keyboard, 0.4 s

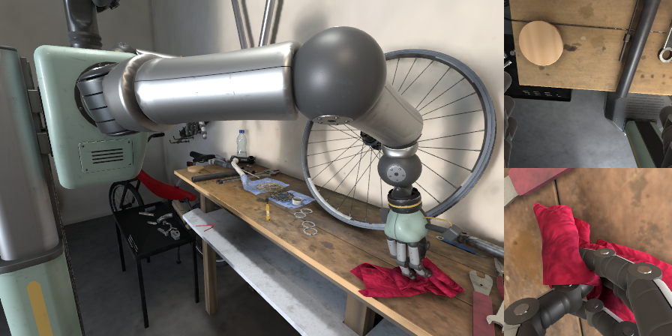R 359 361 485, 29 96 -4, -82 22 -52, 0, tips 0 -3 142, 23 -4 143, 0 14 150, -23 -16 138. L -266 190 1275, 0 100 0, 59 0 -81, 126, tips 0 76 145, 23 -74 147, 0 -74 147, -23 -74 147. Camera 404, 0 27 96, 100 -1 0

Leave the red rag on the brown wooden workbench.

R> d1 f5
